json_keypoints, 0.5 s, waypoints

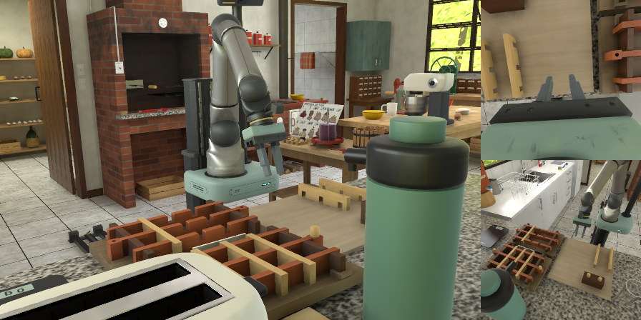R 532 -180 117, 37 0 -93, 0 -100 0, 32. Base. Camera 1372 -896 395, -79 57 -22, 59 81 -3
{"arm": {"points": [488.0, -179.7, 228.5, 532.0, -154.0, 116.8, 531.9, -206.1, 116.9]}, "base": [0.0, 0.0, 0.000]}

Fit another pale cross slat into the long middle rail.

{"arm": {"points": [483.1, -39.8, 194.2, 526.2, -13.8, 82.1, 526.1, -65.9, 82.1]}, "base": [-0.1, 0.0, 0.000]}
